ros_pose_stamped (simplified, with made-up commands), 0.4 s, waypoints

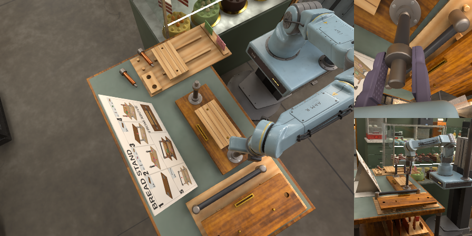R 562 338 158, 0 0 -100, -77 64 0, 31. Base. Camera 799 329 853, -11 -30 -95, -87 49 -5
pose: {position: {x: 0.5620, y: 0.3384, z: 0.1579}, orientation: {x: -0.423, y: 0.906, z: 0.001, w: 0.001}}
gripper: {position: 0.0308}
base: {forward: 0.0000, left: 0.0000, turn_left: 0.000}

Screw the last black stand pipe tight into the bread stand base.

pose: {position: {x: 0.5614, y: 0.3378, z: 0.1579}, orientation: {x: -0.422, y: 0.907, z: 0.000, w: 0.000}}
gripper: {position: 0.0460}
base: {forward: -0.0001, left: 0.0000, turn_left: 0.000}
